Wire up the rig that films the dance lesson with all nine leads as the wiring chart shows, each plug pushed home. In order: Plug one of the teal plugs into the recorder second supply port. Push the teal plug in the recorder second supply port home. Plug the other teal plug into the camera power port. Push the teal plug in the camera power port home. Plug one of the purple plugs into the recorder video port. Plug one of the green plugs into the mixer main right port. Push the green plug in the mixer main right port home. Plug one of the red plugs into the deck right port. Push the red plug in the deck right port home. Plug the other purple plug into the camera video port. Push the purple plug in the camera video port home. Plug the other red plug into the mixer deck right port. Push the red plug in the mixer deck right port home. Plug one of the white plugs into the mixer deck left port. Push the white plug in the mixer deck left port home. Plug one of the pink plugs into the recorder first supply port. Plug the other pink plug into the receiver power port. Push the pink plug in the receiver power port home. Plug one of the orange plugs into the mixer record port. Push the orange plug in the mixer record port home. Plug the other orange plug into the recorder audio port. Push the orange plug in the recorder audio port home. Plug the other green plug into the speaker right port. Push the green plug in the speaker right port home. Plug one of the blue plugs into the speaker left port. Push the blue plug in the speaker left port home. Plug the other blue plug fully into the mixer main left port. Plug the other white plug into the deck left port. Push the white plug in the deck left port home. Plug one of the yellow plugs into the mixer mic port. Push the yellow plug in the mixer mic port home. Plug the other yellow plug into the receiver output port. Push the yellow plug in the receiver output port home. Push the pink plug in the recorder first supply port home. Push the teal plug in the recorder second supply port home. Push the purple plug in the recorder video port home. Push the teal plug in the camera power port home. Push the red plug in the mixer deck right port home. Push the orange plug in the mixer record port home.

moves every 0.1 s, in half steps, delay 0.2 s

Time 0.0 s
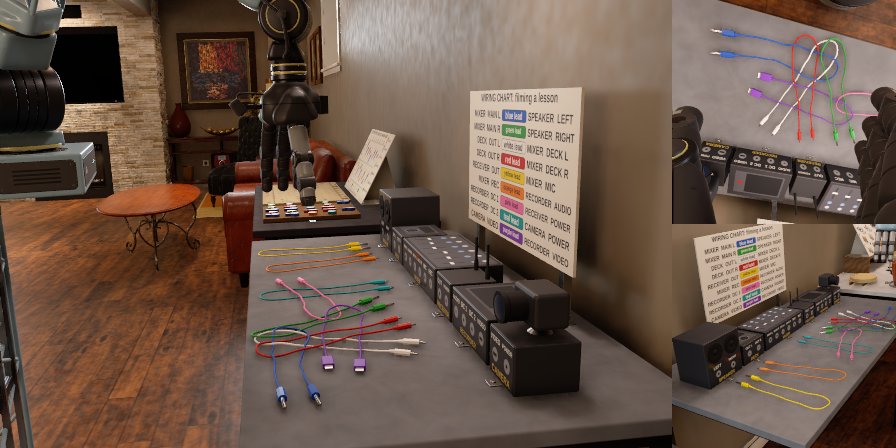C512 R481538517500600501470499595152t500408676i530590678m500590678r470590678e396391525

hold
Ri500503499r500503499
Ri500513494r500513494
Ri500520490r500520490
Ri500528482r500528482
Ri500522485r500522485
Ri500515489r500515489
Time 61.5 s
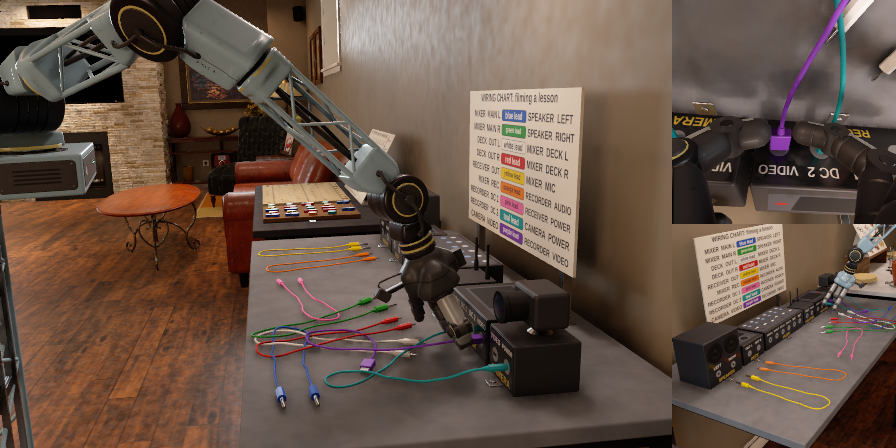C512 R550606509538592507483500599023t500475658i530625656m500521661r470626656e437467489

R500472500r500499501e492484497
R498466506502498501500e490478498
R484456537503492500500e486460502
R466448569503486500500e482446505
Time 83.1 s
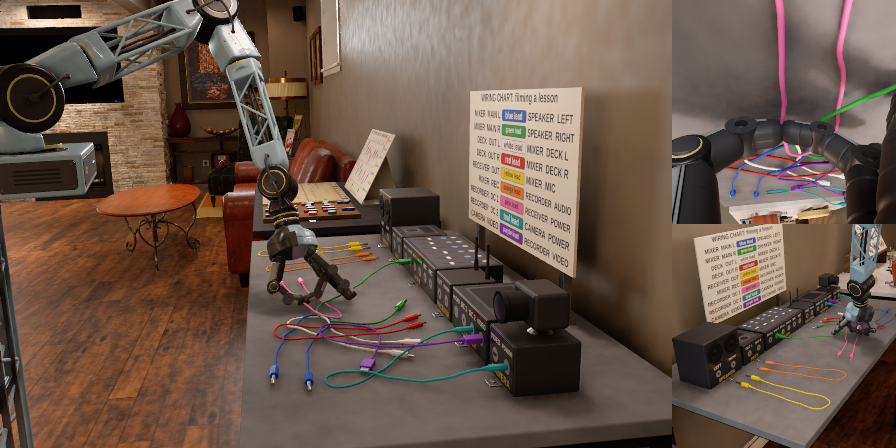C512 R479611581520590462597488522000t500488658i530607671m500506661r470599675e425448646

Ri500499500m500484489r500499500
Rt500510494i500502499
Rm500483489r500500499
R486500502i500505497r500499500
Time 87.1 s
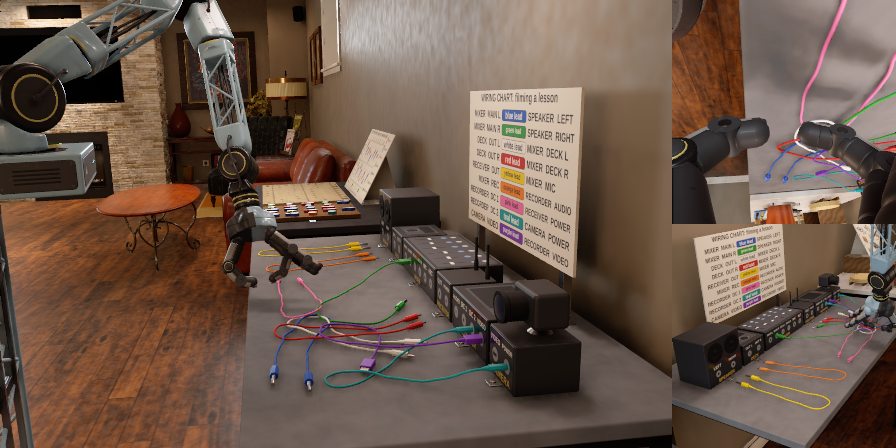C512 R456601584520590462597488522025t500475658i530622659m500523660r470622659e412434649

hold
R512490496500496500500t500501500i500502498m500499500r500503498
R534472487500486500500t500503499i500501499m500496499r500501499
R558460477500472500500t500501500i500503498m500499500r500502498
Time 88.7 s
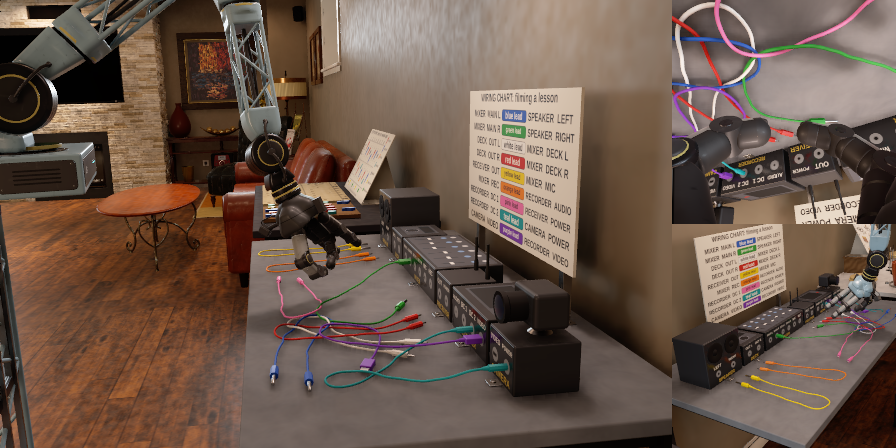C512 R495592572544590498529488595022t500476658i530625657m500522660r470624658e437419590

R542500485503460500500e517504399
R540500484503462500500e513508412
R539502486503462500500e512510413
R535500488502466501500e509510418
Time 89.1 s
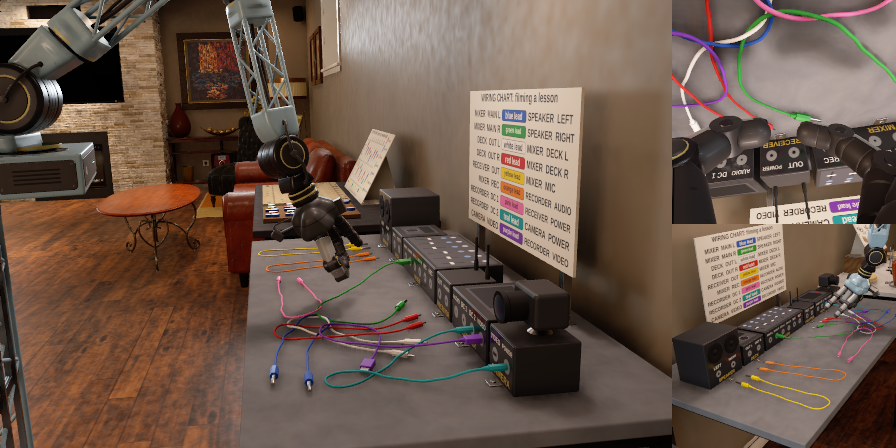C512 R504592569542590510500488599022t500476658i530625657m500522660r470624658e441420571

R528500488502474501500e506510429
R524500490501478498500e505512437
R521502491501478498500e503514433
R521500491502478501500e501514430
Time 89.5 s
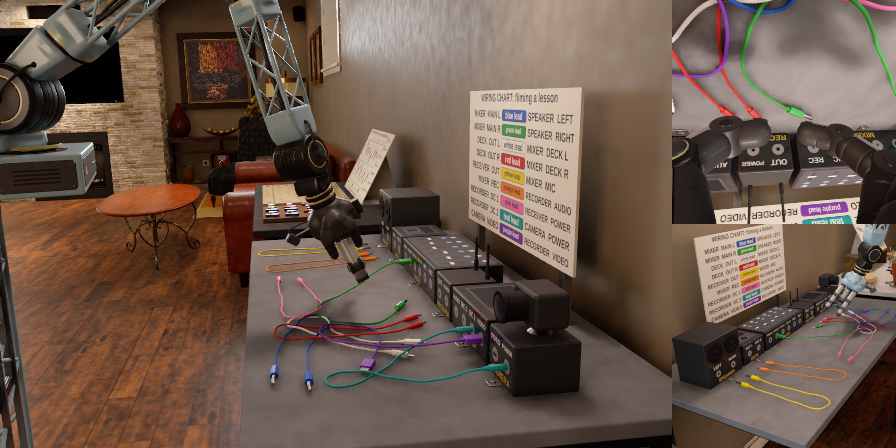C512 R511592566539590519479488597022t500476658i530625657m500522660r470624658e442422556

R524500490502478501500e502514445
R530502489500476500500e509518480
R532508489500474500500e521524519
R535510488500470500500e526528543
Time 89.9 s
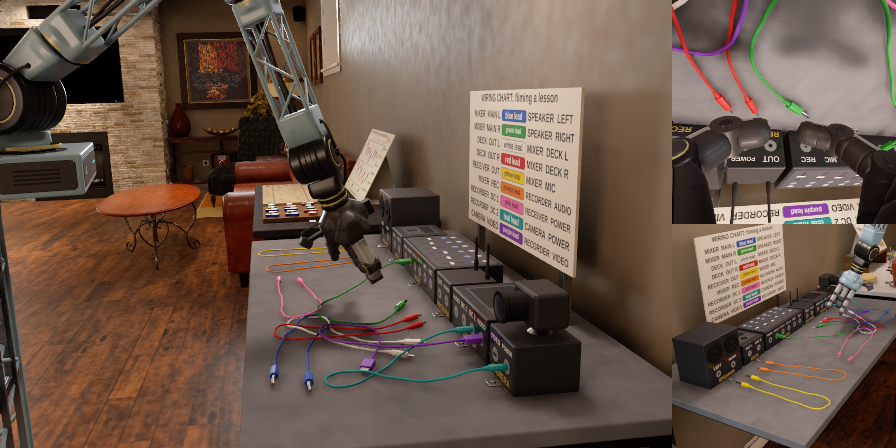C512 R516592564535590526463488592022t500476658i530625657m500522660r470624658e443425546

R536508486500470500500e527532538
R544522482500468500500e533548523
R558540477500466500500e541570507
R557550479500470500500
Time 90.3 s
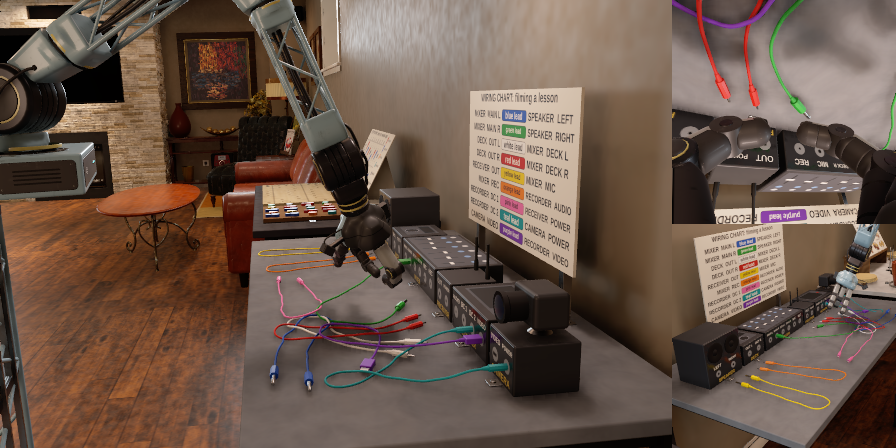C512 R524595562528590533443488582022t500476658i530625657m500522660r470624658e449432554

R547544482500480500500
R528526488501488498500
R512512496
R503502500
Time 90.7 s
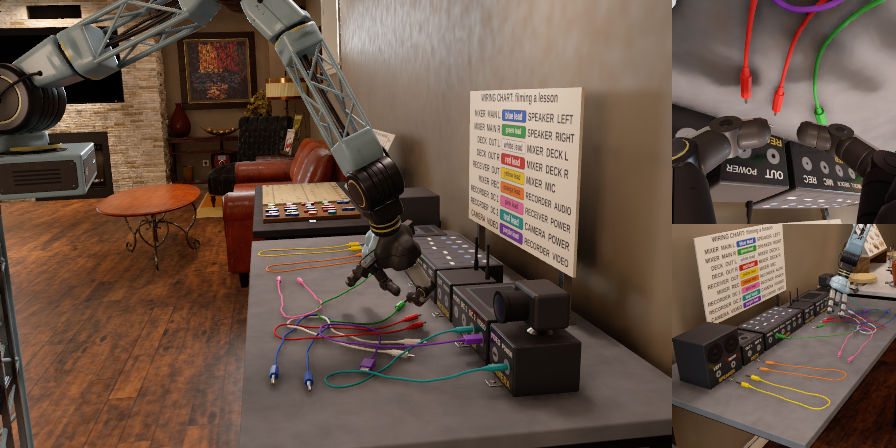C512 R534604558522590538430487571022t500476658i530625657m500522660r470624658e456446553

R499498502498502499500
hold
R500500500
R505504503500502500500
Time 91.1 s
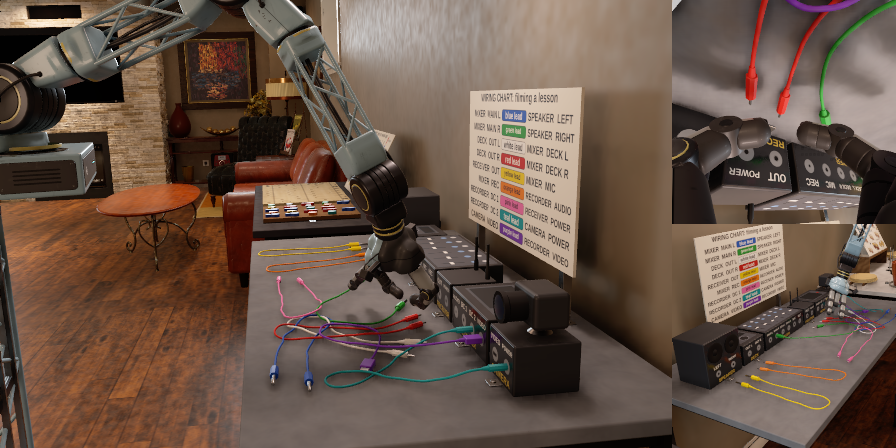C512 R534604558522590537430488571022t500476658i530625657m500522660r470624658e456446553

R512510514500506500500
R522518525500510500500
R527526531500514500500
R530528533500516500500
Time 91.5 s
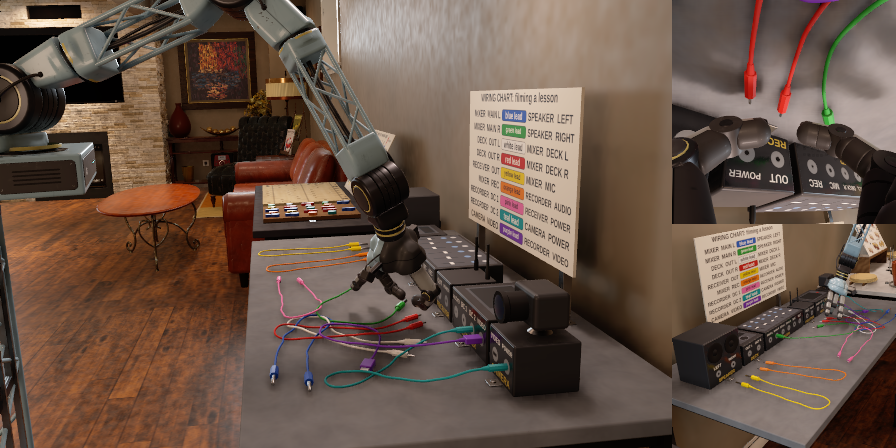C512 R537606561524590537433488574022t500476658i530625657m500522660r470624658e458449555

R530528533501516498500
R523526526500512497500
R511524512
R500520500
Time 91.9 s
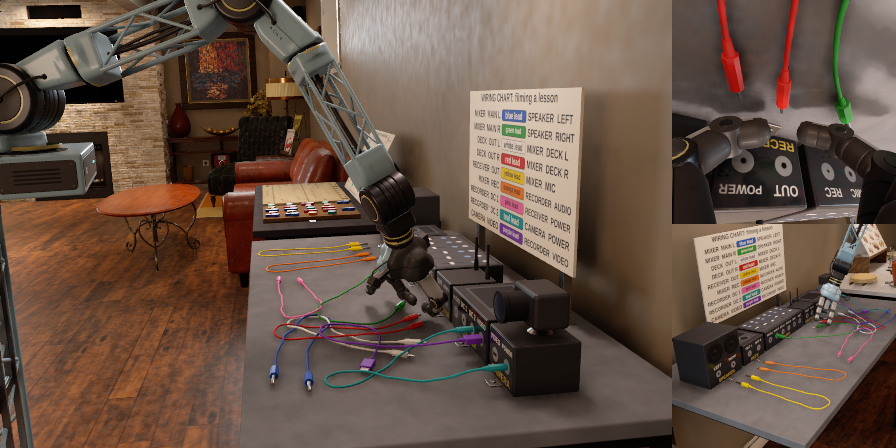C512 R543612567527590534441487580022t500476658i530625657m500522660r470624658e460455560

R489516492500500500500
R480508486
R475504483e495490472
R472504480
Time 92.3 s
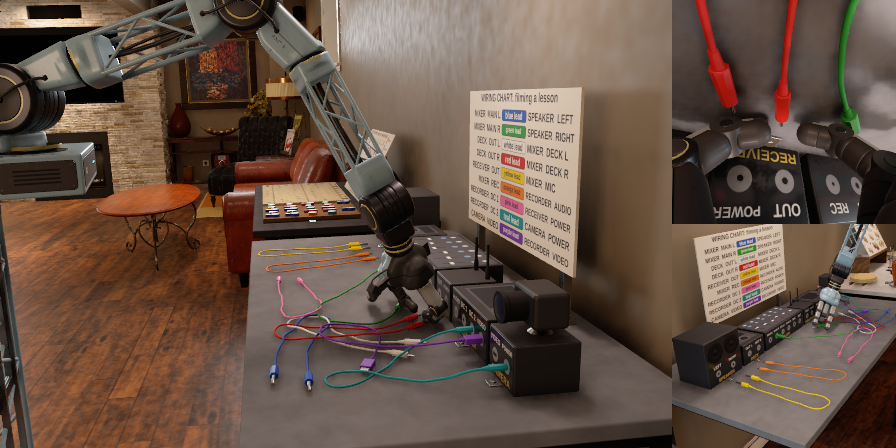C512 R541615566528590534442488580022t500476658i530625657m500522660r470624658e461456559

R472502478
R472502480
R478502487
R485502490
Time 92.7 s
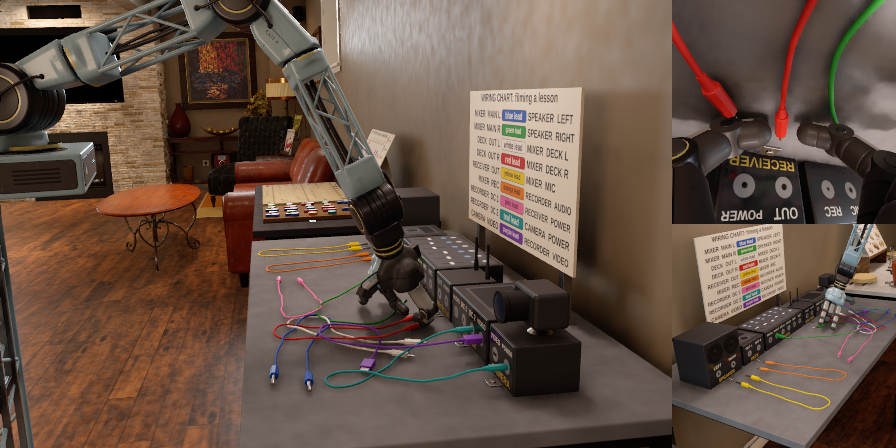C512 R536615562528590533442488580022t500477657i530625657m500522660r470624658e459453553

Rt500499501
hold
hold
Rt500501501m500498500
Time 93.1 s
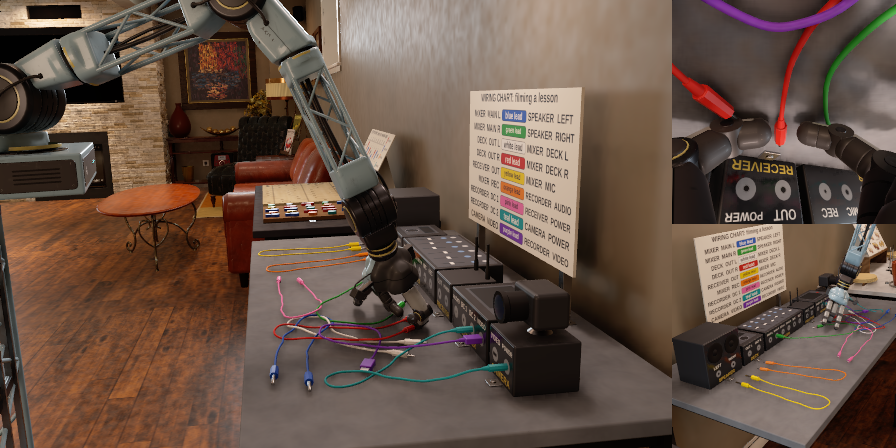C512 R534615561528590534442488580022t500477657i530625657m500522660r470624658e459453552

Rt500504501m500495500
Rm500495500
Rt500504501m500495500
Rt500503500m500495500
Rt500503500m500495500
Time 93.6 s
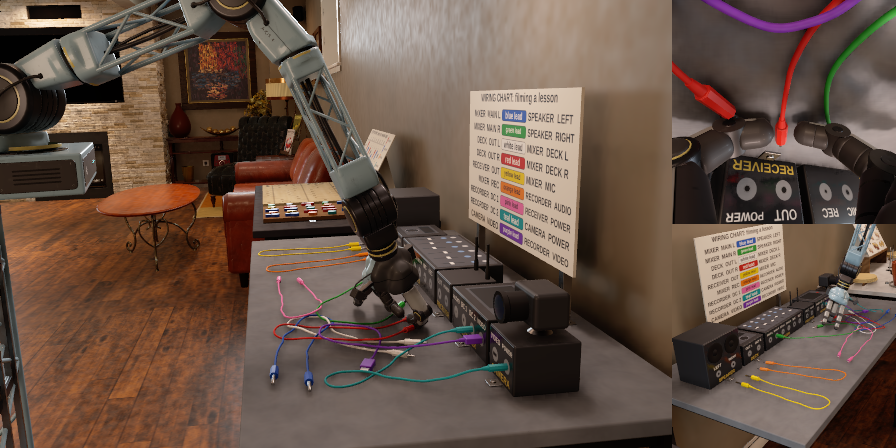C512 R534615560528590533442488580014t500480658i530625657m500517660r470624658e459453552

Rt500503500m500495500
Rt500503500m500495500
Rt500504501m500495500
Rt500502498i500499501m500494496
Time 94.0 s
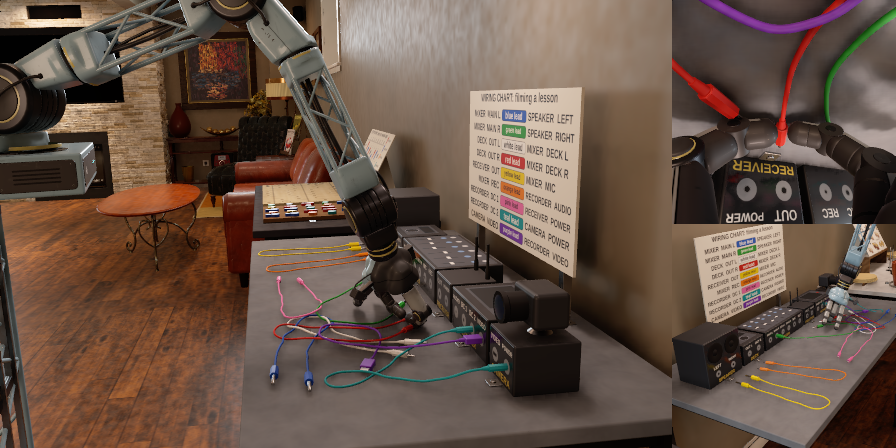C512 R534615560528590533442488580006t500483658i530625657m500512660r470624658e459453552

Rt500509494i500493506m500483489r500497502
Rt500516489m500474480r500493506
Rt500518488i500493506m500472478r500491508
Rt500519488i500492506m500471478r500492506
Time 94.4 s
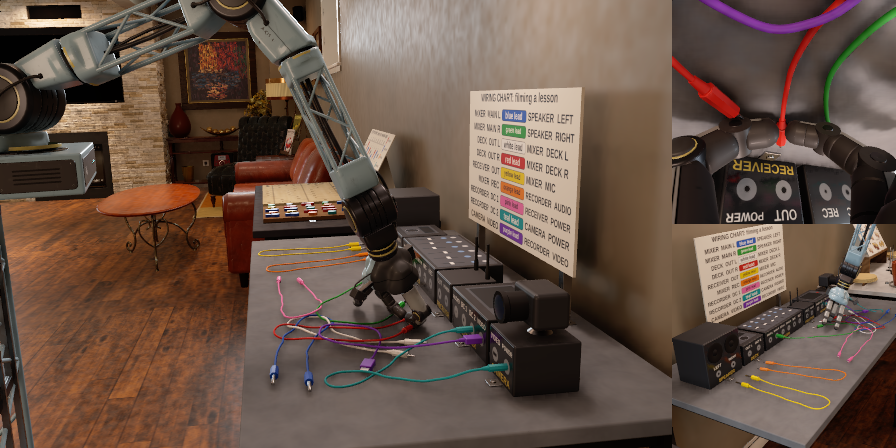C512 R534615560528590534442488580004t500483658i530622659m500511660r470621660e459453552

Ri500492506r500494505
Ri500492506r500494504
Ri500492505r500495503
hold
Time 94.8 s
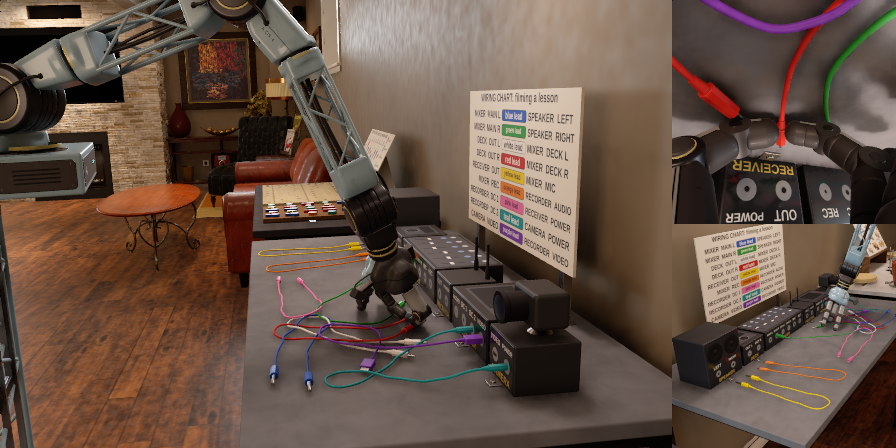C512 R534615560528590534442488580004t500484658i530614666m500511660r470612668e459453552

Ri500492505r500502499
Ri500492505
hold
R502496501
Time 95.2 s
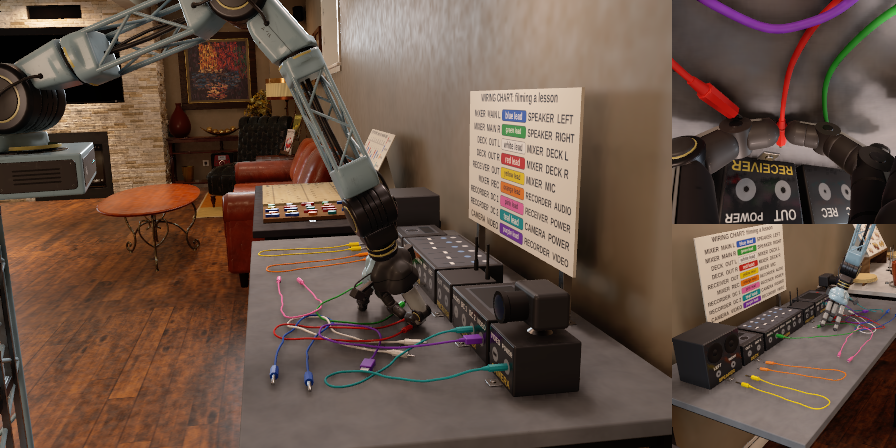C512 R534615561527590534442487580004t500484658i530611667m500511660r470603673e459453552

R502490501
R502482501t500519487i500492505
R500478500i500492505
R499476502t500516490i500492504m500475483r500500499
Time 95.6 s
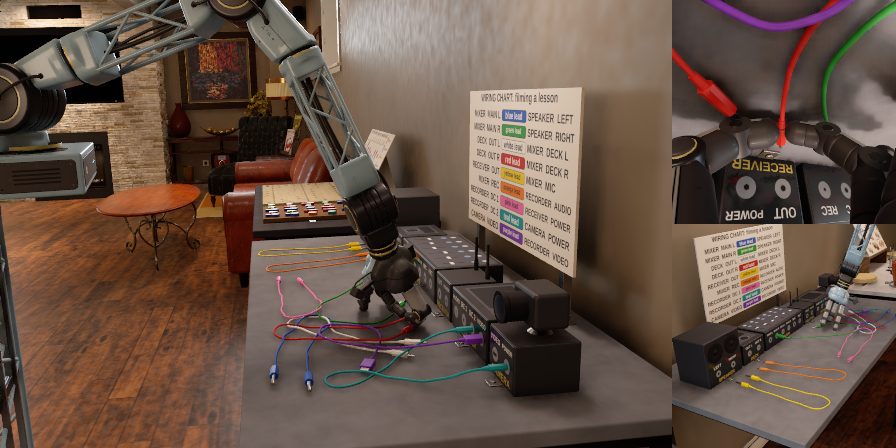C512 R534614561527590534442487580004t500484658i530606671m500511660r470607671e458451552

R499478502t500513492i500492504m500480487r500498501
R500486500t500509494m500485491
Ri500496502r500503498
Ri500498501
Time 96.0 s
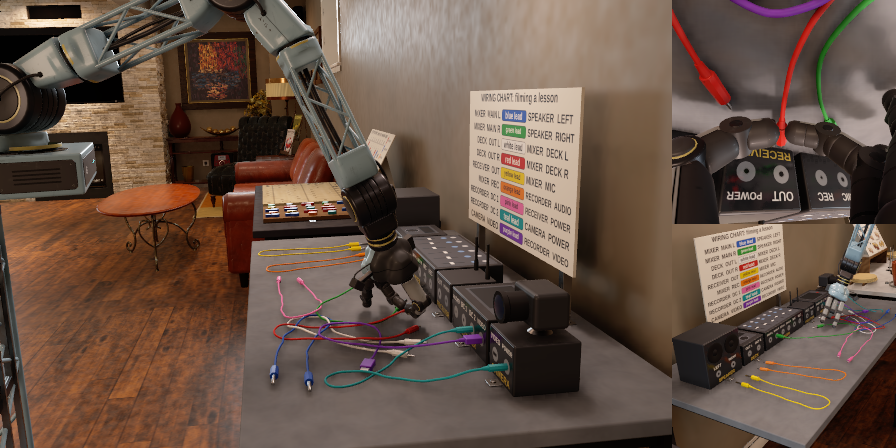C512 R534609561528590534442488580004t500484658i530597676m500511661r470602674e457448554

hold
R500496500
R500484500i500500499r500505497
R497470500
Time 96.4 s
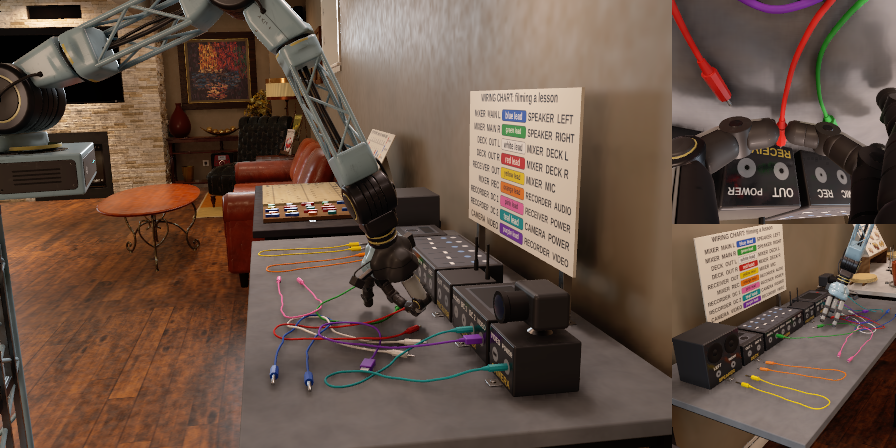C512 R534609561528590534442488580004t500484658i530595677m500511661r470602674e457448554

R487456508
R474452516e475450504
R454464531e474450499
R438478540
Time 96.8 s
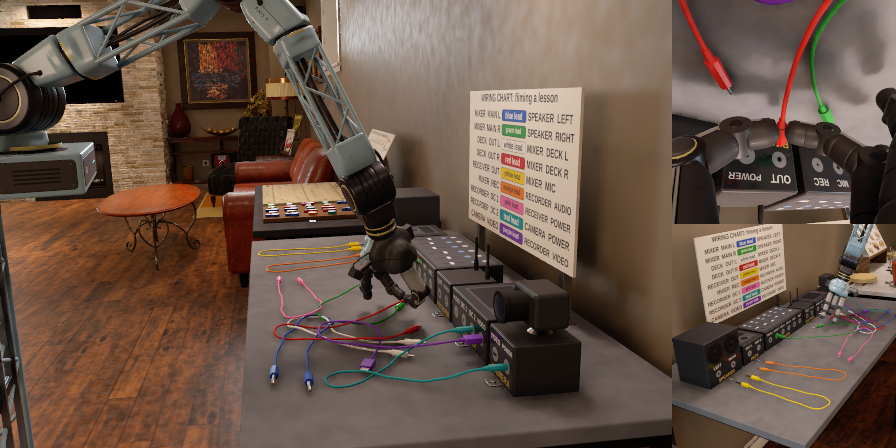C512 R532602562528590534442488580004t500484658i530594676m500511661r470607671e454440555

R430486544
R428488543
R430486544
R432486545
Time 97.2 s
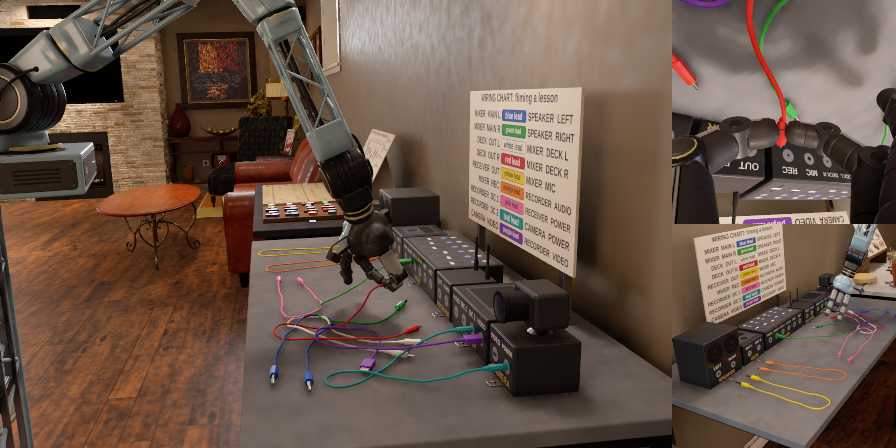C512 R519597570528590533442488581004t500484658i530595676m500511661r470607671e448431553

R431488547
R431488549
R436488553502502501500
R440492558
